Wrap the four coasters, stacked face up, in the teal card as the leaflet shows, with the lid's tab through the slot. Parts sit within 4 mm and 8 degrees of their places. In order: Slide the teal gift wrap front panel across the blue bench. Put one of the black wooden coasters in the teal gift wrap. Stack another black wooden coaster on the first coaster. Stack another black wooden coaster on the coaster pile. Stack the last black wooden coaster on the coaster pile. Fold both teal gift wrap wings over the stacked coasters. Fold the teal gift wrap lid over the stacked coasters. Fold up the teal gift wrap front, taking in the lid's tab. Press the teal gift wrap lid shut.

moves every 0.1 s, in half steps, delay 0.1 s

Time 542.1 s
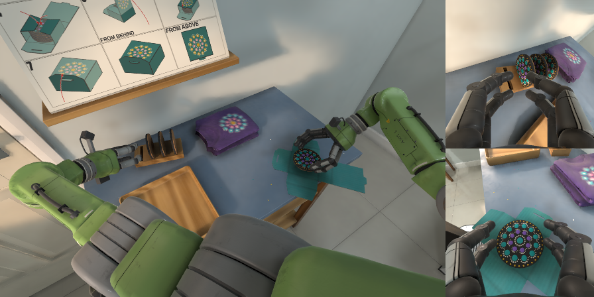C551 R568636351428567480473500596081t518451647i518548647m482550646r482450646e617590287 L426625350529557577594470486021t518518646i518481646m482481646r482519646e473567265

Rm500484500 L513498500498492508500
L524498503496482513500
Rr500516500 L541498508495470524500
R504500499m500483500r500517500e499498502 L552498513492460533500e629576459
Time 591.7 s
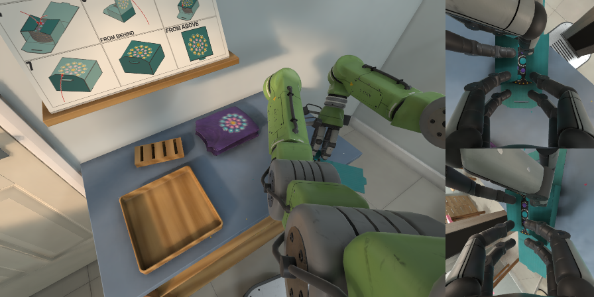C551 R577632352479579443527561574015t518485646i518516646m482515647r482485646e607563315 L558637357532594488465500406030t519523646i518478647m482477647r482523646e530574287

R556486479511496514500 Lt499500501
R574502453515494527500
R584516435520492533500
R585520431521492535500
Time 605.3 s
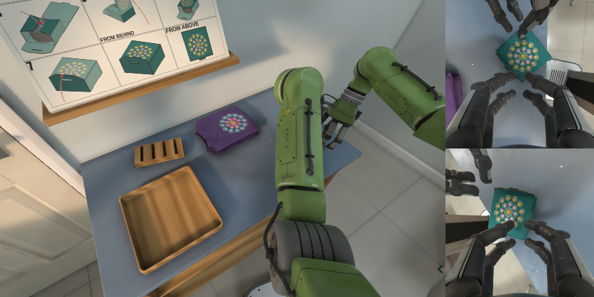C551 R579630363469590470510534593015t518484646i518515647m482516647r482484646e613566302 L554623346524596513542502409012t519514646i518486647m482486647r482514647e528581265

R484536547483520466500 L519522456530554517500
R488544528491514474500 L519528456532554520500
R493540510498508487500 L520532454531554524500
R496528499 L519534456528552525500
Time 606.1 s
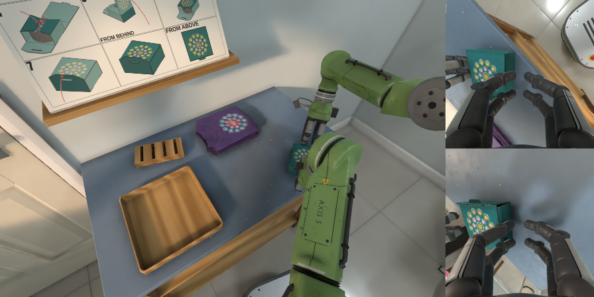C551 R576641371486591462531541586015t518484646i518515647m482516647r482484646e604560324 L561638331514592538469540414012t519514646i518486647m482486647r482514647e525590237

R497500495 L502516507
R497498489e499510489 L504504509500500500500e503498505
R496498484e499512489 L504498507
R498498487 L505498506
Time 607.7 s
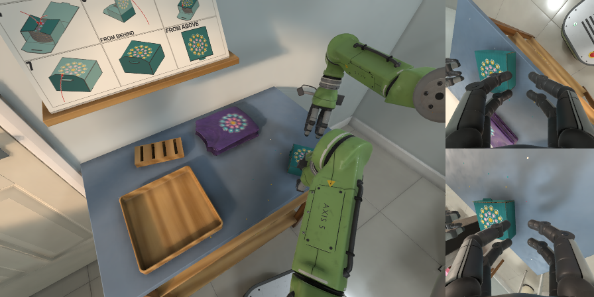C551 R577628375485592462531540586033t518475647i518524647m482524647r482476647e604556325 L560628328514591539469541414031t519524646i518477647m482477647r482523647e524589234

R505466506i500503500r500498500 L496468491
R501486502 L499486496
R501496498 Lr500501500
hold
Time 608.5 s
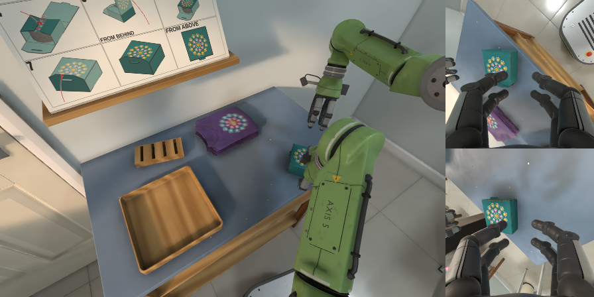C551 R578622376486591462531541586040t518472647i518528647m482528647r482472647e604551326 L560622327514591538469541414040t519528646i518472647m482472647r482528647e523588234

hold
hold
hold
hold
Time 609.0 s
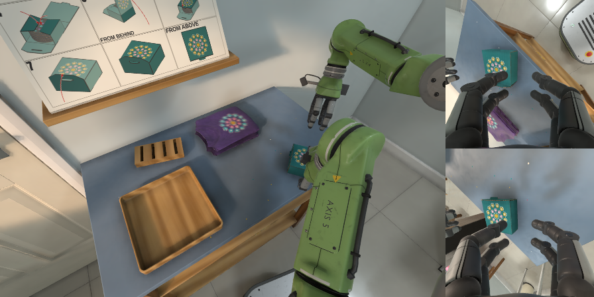C551 R578622376486591462531541586040t518472647i518528647m482528647r482472647e604551326 L560622327514591538469541414040t519528646i518472647m482472647r482528647e523588234

done
